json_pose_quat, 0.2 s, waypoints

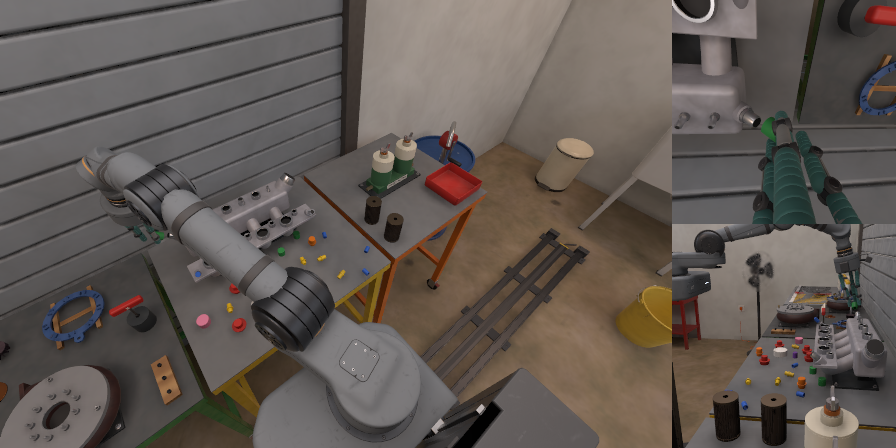R 763 219 1033, 25 5 -97, -71 69 -15, 29. Base. Camera 1 123 1717, 52 -40 -76, -61 -79 0
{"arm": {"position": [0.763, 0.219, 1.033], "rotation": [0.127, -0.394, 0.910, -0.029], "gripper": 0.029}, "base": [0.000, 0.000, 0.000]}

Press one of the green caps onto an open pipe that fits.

{"arm": {"position": [0.773, 0.212, 1.023], "rotation": [0.134, -0.379, 0.914, -0.046], "gripper": 0.002}}
